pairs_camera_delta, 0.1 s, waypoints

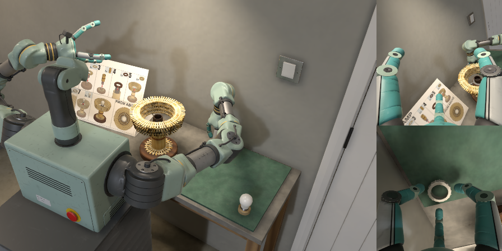R 125 62 1546, -3 79 61, -98 8 -16, 68, tips 0 -42 146, 37 21 147, -36 21 147. L -308 -275 1277, 90 -18 40, 43 56 -71, 142, tips 0 82 147, 71 -41 147, -71 -41 147. Base. Camera 1034, 3 -79 -61

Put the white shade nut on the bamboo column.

R: position x=-1 y=+17 z=+13 rotation rx=+0.2 ry=+0.2 rz=-0.2 grip=-1 thumb thumb_x=+0 thumb_y=+0 thumb_z=+0 index index_x=+0 index_y=+0 index_z=+0 middle middle_x=+0 middle_y=+0 middle_z=+0 | L: position x=+1 y=+0 z=+0 rotation rx=+0.1 ry=+0.0 rz=+0.0 | base forward=+0 left=+0 turn_left=+0.0
